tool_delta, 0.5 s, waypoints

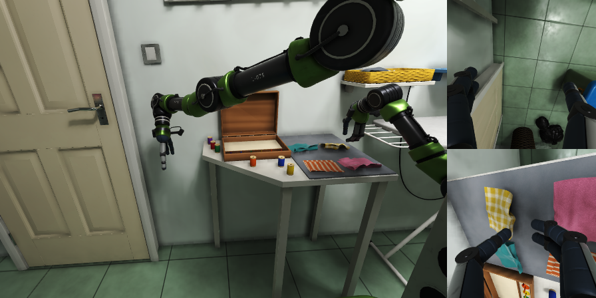R 532 321 870, -2 94 33, 5 33 -94, 30, tips 0 -24 145, 12 23 147, -12 23 146. L -259 382 826, 0 100 0, 7 0 -100, 126, tips 0 75 145, 12 -74 147, -12 -74 147. Base. Camera 1200, -1 39 92, 100 4 0

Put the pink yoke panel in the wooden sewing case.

R500504490485501500501t500500500i500501500m500500500 L500500500 B500500500
